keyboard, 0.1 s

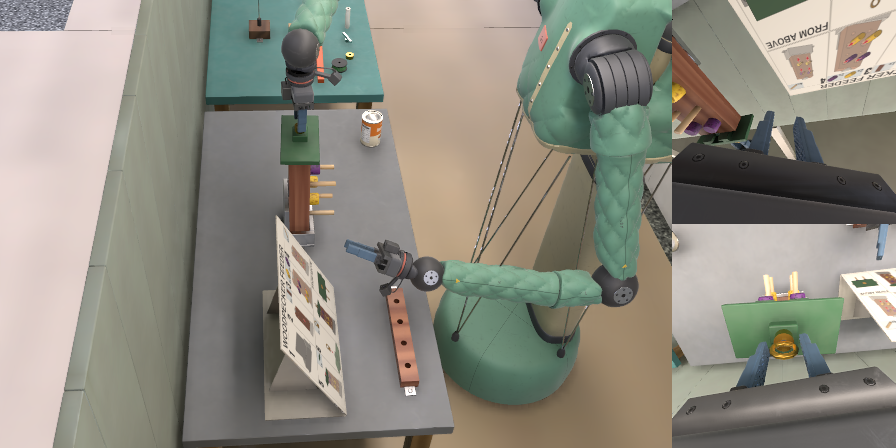R -42 1143 1459, 0 100 0, 21 0 -98, 42. L 92 1334 1213, -94 -33 11, 7 -50 -86, 27. Camera 1527, 3 72 69, 100 -4 0

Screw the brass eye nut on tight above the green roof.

R> q11
